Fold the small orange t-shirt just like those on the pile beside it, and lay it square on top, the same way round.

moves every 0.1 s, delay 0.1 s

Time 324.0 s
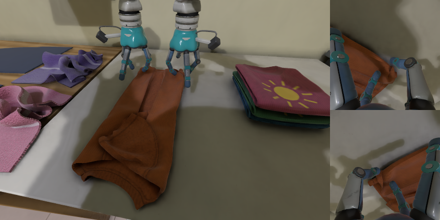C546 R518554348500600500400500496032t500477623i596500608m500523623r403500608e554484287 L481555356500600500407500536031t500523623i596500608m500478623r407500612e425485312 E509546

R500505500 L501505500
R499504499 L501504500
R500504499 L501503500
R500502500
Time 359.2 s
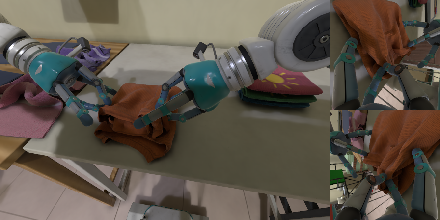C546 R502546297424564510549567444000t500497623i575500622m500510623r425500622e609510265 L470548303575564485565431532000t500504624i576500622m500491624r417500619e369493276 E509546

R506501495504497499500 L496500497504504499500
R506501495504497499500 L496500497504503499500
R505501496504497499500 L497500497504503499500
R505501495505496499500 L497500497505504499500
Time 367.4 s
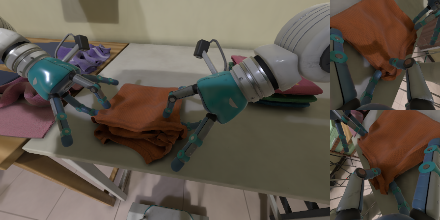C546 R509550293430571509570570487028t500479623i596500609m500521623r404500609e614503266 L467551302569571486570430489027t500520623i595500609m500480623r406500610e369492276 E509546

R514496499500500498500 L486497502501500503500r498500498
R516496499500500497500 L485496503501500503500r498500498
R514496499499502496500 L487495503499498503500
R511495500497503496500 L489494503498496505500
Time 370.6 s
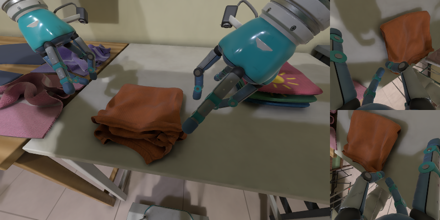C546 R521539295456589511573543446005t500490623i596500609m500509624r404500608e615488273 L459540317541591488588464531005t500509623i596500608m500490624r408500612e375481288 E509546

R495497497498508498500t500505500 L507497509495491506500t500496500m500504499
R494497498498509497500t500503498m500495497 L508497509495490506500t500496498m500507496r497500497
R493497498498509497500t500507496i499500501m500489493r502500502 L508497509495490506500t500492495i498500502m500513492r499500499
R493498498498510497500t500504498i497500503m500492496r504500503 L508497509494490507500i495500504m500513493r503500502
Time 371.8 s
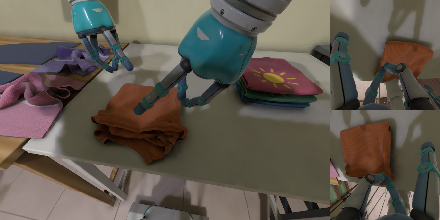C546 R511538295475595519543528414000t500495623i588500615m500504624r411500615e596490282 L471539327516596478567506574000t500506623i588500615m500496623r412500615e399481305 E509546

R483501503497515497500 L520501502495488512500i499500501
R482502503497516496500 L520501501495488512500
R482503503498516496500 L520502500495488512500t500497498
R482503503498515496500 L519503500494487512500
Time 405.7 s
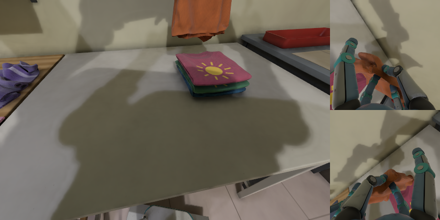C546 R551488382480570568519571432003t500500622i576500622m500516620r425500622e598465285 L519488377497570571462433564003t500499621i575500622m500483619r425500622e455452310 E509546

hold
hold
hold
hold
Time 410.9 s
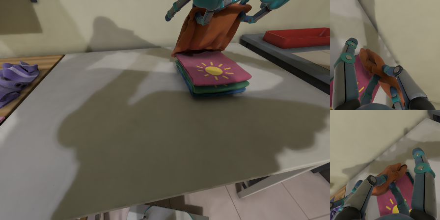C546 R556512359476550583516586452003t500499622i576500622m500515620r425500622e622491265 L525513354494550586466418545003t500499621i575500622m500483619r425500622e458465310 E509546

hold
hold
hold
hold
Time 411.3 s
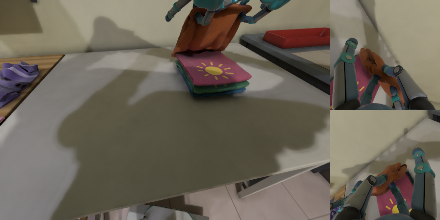C546 R556512359476550583516586452003t500499622i576500622m500515620r425500622e622491265 L525513353494550586466418545003t500499621i575500622m500483619r425500622e459465309 E509546

L499498500
hold
hold
L500498499
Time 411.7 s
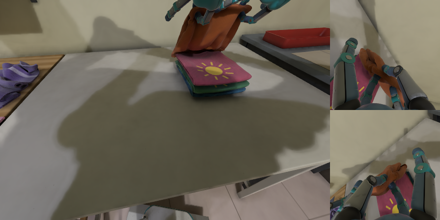C546 R556512359476550583516586452003t500499622i576500622m500515620r425500622e622491265 L525513354494550586466418545003t500499621i575500622m500483619r425500622e458465310 E509546

hold
hold
R500501496 L500500495
R501503492501500501500 L501503492501500500500
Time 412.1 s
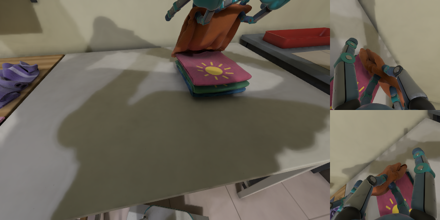C546 R556512359476550583516586452003t500499622i576500622m500515620r425500622e622491265 L525513354494550586466418545003t500499621i575500622m500483619r425500622e458465310 E509546

R502505490 L502505490
R502505489 L502505489e506498498
R501506488 L502507488501500500500e508494497
R502508487501500500500 L502507487e509498497
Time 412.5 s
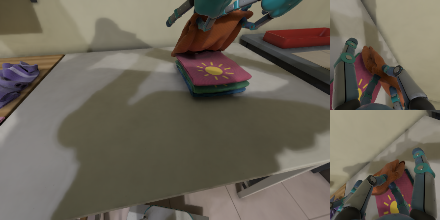C546 R557515355476549584515587453003t500499622i576500622m500515620r425500622e623493262 L525516349494549587466417545003t500499621i575500622m500483619r425500622e460466309 E509546

R503509487 L502509486
R502509487501500500500 L502509486
R501509486 L503510486501500500500e510502496
R502511486 L503510486e512498495
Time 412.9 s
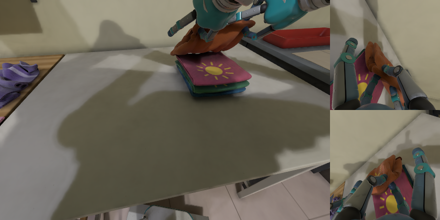C546 R558520349476548584515587454003t500499622i576500622m500515620r425500622e626497258 L526520344494549587466417544003t500499621i575500622m500483619r425500622e463466308 E509546

R502511486501500500500 L502510486501500500500e509502496
R501511486 L502511487501500500500e509507496
R501511487501500501500e500519485 L502511488501500500500
R502511488502500501500e492537477 L502511488501500500500
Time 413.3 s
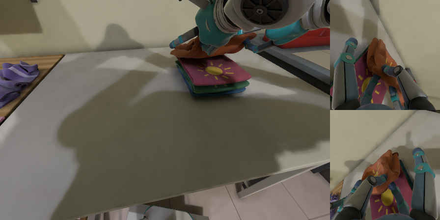C546 R558525344476548585515588455003t500499622i576500622m500515620r425500622e627501253 L527526338494547588466416543003t500499621i575500622m500483619r425500622e467467306 E509546

R502509489e482549472 L502510488501500500500
R502509490e476551470 L501510489501500501500
R501509491501500500500e473545472 L501509491501500501500
R501509491502501500500e473538474 L501509491501500500500
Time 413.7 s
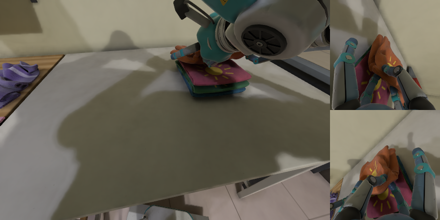C546 R559531339475546585514589456003t500499622i576500622m500515620r425500622e621520242 L528531334493546588467415542003t500499621i575500622m500483619r425500622e470471304 E509546

R502507492e475529478 L501507492
R502506494e478522482 L501506493501500500500
R501503496e487513490
R500500498e496505497 L500500498
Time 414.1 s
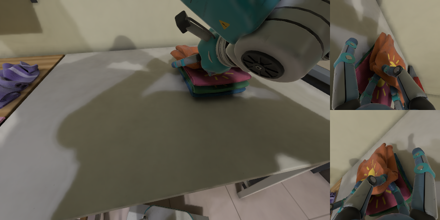C546 R560534336476545586514589457003t500499622i576500622m500515620r425500622e610533233 L528534331493545589467415541003t500499621i575500622m500483619r425500622e472474303 E509546

Re499500500
hold
hold
hold
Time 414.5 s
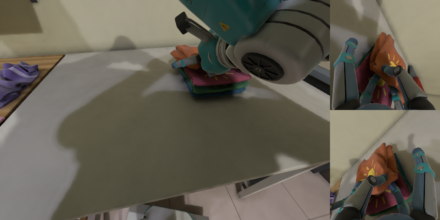C546 R560534336476545586514589457003t500499622i576500622m500515620r425500622e609534232 L528534331493545589467415540003t500499621i575500622m500483619r425500622e472474303 E509546

hold
hold
hold
hold
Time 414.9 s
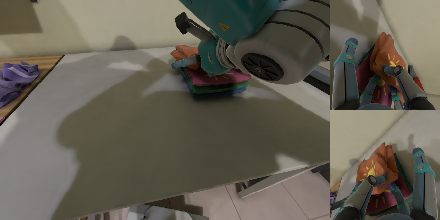C546 R560534336476545586514589457003t500499622i576500622m500515620r425500622e609534232 L528534331493545589467415541003t500499621i575500622m500483619r425500622e472474303 E509546

hold
hold
hold
hold
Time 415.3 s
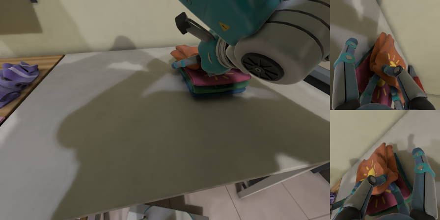C546 R560534336476545586514589457003t500499622i576500622m500515620r425500622e609534232 L528534331493545589467415541003t500499621i575500622m500483619r425500622e472474303 E509546

hold
hold
hold
hold
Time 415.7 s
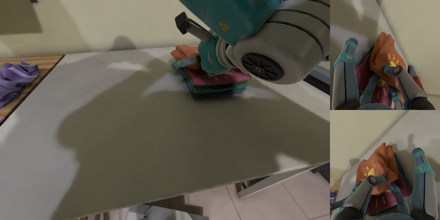C546 R560534336476545586514589457003t500499622i576500622m500515620r425500622e609534232 L528534331493545589467415540003t500499621i575500622m500483619r425500622e472474303 E509546

hold
hold
hold
R500500498 L500500498
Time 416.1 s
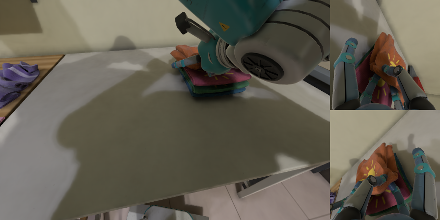C546 R560534336476545586514589457003t500499622i576500622m500515620r425500622e609534232 L528534331493545589467415540003t500499621i575500622m500483619r425500622e472474303 E509546

R500501496e496504495 L500501497
R501501495e493507492 L500501495
R501501494e493507492 L499502494
R501502494e493507491 L500502493
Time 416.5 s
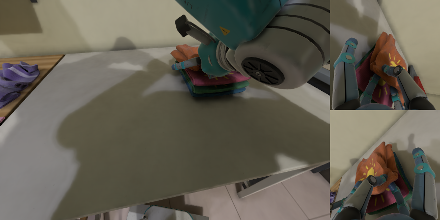C546 R560535335476545586514589457003t500499622i576500622m500515620r425500622e607536230 L528535329493545589467415540003t500499621i575500622m500483619r425500622e472475303 E509546

R501502494e493507491 L500502493
R502502493500500499500e493506490 L500503493
R501502493e493506490 L500503493e505498497
R501502493e493505490 L500502493e506494497
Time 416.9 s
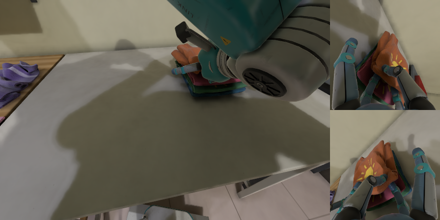C546 R560537332476545586515589457003t500499622i576500622m500515620r425500622e604538226 L528537327493545589467415541003t500499621i575500622m500483619r425500622e473476302 E509546

R502502494e494505491 L500502494e506495497
R501502494e495504492 L499502494
R500502494e496504492 L500502494
R500501495e496503493 L500502495
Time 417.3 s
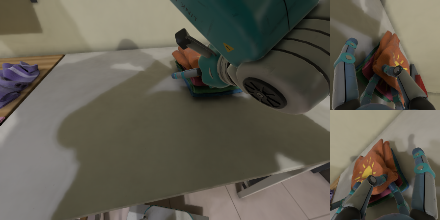C546 R561538330476545586515589457003t500499622i576500622m500515620r425500622e601540222 L528539324493545589467415541003t500499621i575500622m500483619r425500622e475474300 E509546

R501500496 L499502496
hold
R500499499
R500499499
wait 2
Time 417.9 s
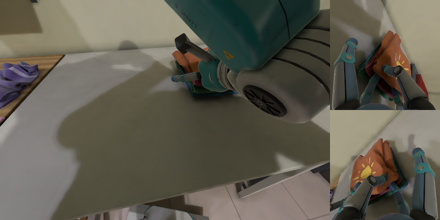C546 R561539329476545586515589457003t500499622i576500622m500515620r425500622e600541220 L528540323493545589467415541003t500499621i575500622m500483619r425500622e476475300 E509546

hold
R500499500
hold
hold
R500499499
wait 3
R500498500
Rt500515488i504500498m500478488r496500498 L500498500t500487488i504500498m500521489r496500498
R500498501t500497497i512500493m500491497r487500493 Lt500504497i511500494m500509498r489500494
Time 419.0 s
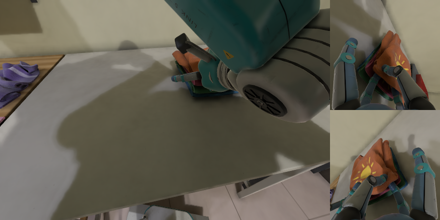C546 R561539329476545586515589457003t500499622i576500622m500515620r424500622e600541221 L528540323493545589467415541003t500500621i575500622m500483619r425500622e476475300 E509546

Rt500482500i514500492m500504502r481500488 L500498500t500519501i518500489m500497503r482500489
R500497500t500481501i516500489m500508504r485500491 L500498500t500520502i514500491m500493505r486500491
R500497500t500482501m500511504r490500492 L500497500t500519502i510500493m500491505r490500493
Rt500492500i507500494m500506502r495500496 Lt500508501i506500495m500495502r494500495
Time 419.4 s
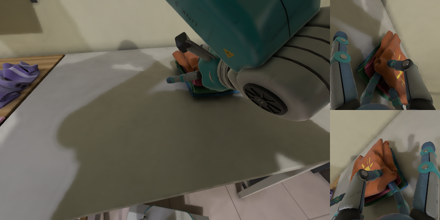C546 R561539329476545586515589457024t500482623i591500613m500519622r407500611e600541221 L528539323493545589467415541024t500518623i591500613m500481622r409500613e476475300 E509546

R500498500t500498500 L499498500t500501500
Rt500502500 L499498500499501500500
R501498498m500499500 L500498498
R502498495499500500500 L500499495499500499500
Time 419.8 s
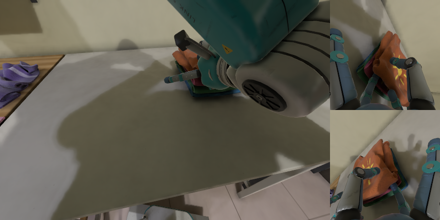C546 R561539329476545586515589457032t500478623i596500609m500523623r403500608e600541221 L528539324494546589467415542031t500522623i596500609m500478623r404500609e475475301 E509546

R503498492498500499500 L501499491498500499500
R503498489498500499500 L501498488498500500500
R504499486498500500500 L501498485498500500500e500506499
R504499485497500500500 L501499484498500499500
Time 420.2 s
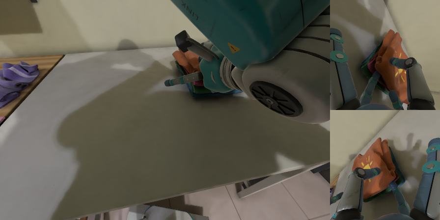C546 R562538326476548585515588455030t500478623i596500608m500522623r404500608e602541219 L528539320494548587467416544031t500522623i596500609m500478623r404500609e476475300 E509546

R504498486497500499500 L500499485498500499500
R504498489497500499500 L500498488497500500500
R504498491496500499500 L499498490496500500500
R504496494495500499500 L498496493495500499500
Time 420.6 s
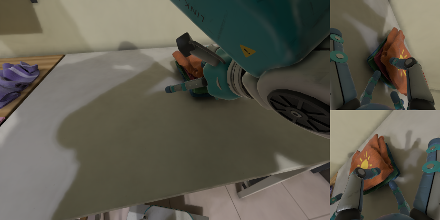C546 R564538320477552582516585451030t500478623i596500608m500522623r404500608e604540216 L528539314495552585466419547031t500522623i596500609m500478623r404500609e476477300 E509546

R504494496494500499500 L497495494493500498500
R505493496493500499500 L497493495492500498500
R504491496492500499500 L497491495493500499500
R504489497493500499500 L496490495493499499500
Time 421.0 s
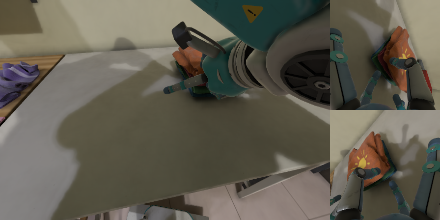C546 R566536318478560577517580442030t500478623i596500608m500522623r404500608e607538219 L527537311496561579464425555031t500522623i596500609m500478623r404500609e472475302 E509546

R505489498494500498500 L496489496493499499500
R505489499494500498500 L496489497494500499500
R504489499494500499500 L496489497495500499500
R504489499494500499500 L497489497495500499500
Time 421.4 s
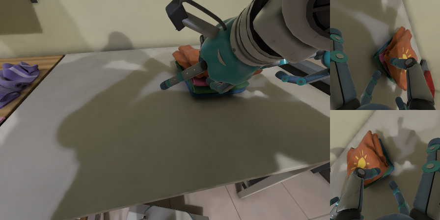C546 R568532317479568571519574435030t500478623i596500608m500522623r404500608e610535225 L525533310496568573463431562031t500522623i596500609m500478623r404500609e468473305 E509546

R504489499495500499500 L497489498495500499500
R504490500496500499500 L496490499496500499500
R503491500496500499500 L496491499496500499500
hold
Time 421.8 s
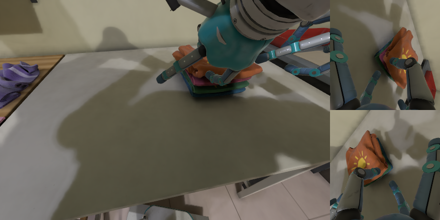C546 R570528317480573565520568430030t500478623i596500608m500522623r404500608e612532231 L524529309497573568462436567031t500522623i596500609m500478623r404500609e465470307 E509546

R500497499
L500499499
hold
hold
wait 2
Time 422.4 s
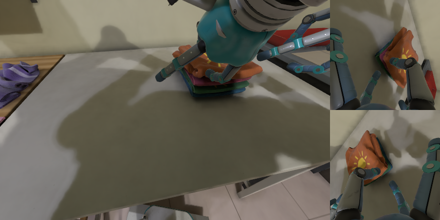C546 R570528317480574564520567429030t500478623i596500608m500522623r404500608e612531233 L523528309498574567462437568031t500522623i596500609m500478623r404500609e464470307 E509546

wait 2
Lt500497500i497500503m500501500r503500503
Lt500487500i485500511m500502503r515500511
Lt500470496i451500523m500503506r549500523
Lt500461489i433500520m500504506r567500520
Lt500467487i437500511r563500511
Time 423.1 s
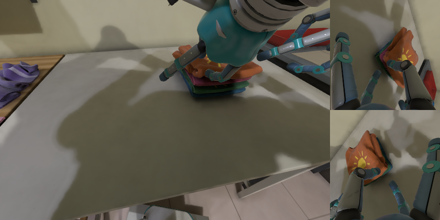C546 R570528317480574564520567429030t500478623i596500608m500522623r404500608e612531233 L523528309498574567462437568018t500509624i581500620m500478627r419500620e464470307 E509546

hold
Lm500503500
hold
Lt500494495
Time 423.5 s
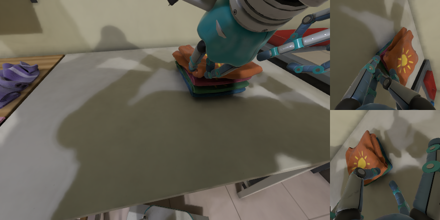C546 R570528317480574564520567429030t500478623i596500608m500522623r404500608e612531233 L523528309498574567462437568000t500482615i522500631m500477631r478500631e464470307 E509546

Rt500502501i497500503r504500503
Rt500513501i480500514m500498503r519500513
Rt500530496i451500523m500497506r549500523 Li499500500r501500500
Rt500539488i433500520m500496506r566500519 Lt500495495m500505499
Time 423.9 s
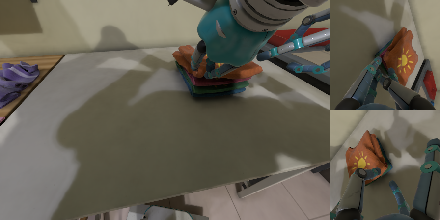C546 R570528317480574564520567429027t500482624i592500612m500522624r409500613e612531233 L523528309498574567462437568000t500481614i519500631m500476631r481500631e464470307 E509546

Rt500533486i439500510m500496504r561500510
Rt500520489i460500501 Lt500496496
Rt500509494i481500498m500497500 Lt500496497
Ri492500498m500497500
